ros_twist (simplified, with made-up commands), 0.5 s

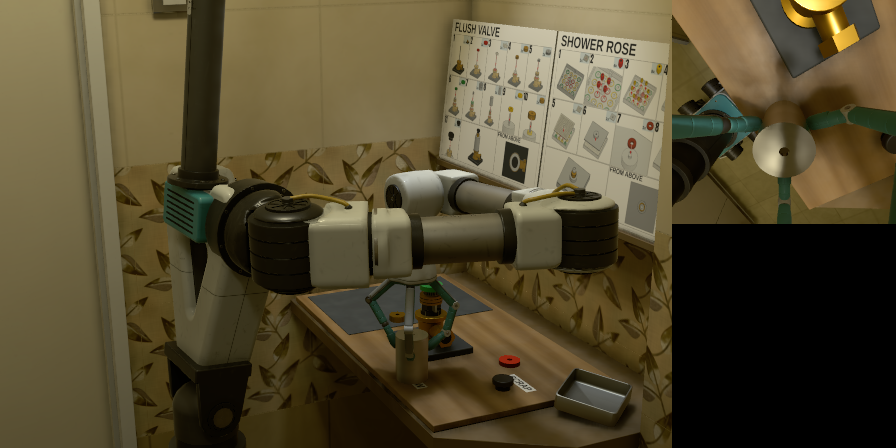R 374 -35 49, 0 0 -100, 36 -93 0, 52, tips 0 -32 175, 28 16 177, -27 16 176. Camera -503 -1278 727, 49 83 -27, 86 -51 -2

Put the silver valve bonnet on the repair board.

twist: {linear: {x: 0.000, y: 0.002, z: -0.001}, angular: {x: 0.00, y: 0.00, z: 0.00}}
gripper: {position: 0.063}
thumb: {thumb_x: 0.000, thumb_y: -0.016, thumb_z: 0.032}
index: {index_x: 0.008, index_y: 0.006, index_z: 0.028}
middle: {middle_x: -0.013, middle_y: 0.006, middle_z: 0.030}
